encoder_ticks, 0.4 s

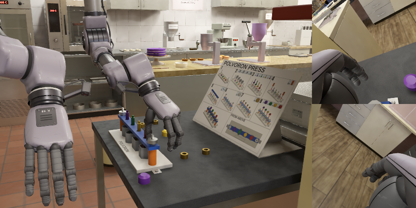R joints 39 -20 31 147 38 -152, 620 59 123, 0 0 -100, 100 0 0, 96, tips 15 -12 123, 26 105 124, 5 106 125, -16 106 122, -40 102 103. L joints -7 3 87 -17 -48 34, 429 333 87, 0 1 -100, -91 -42 0, 72, tips 15 1 124, 24 -86 126, 5 -86 125, -11 -40 66, -27 -38 59. Torso joints 725. Base. Camera 1144 37 397, -90 35 -25, 37 93 0
2497,1823,2397,3718,2482,320,96,15,-12,123,26,105,124,5,106,125,-16,106,122,-40,102,103,1965,2082,3043,1851,1507,2436,72,15,1,124,24,-86,126,5,-86,125,-11,-40,66,-27,-38,59,725,0,0,2048

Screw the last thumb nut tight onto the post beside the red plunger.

2499,1823,2396,3718,2482,321,96,15,-12,123,26,105,124,5,106,125,-16,106,122,-40,102,103,1997,2103,3011,1875,1509,2429,66,12,-6,124,24,-86,126,5,-86,125,-12,-41,65,-27,-38,59,725,0,0,2048
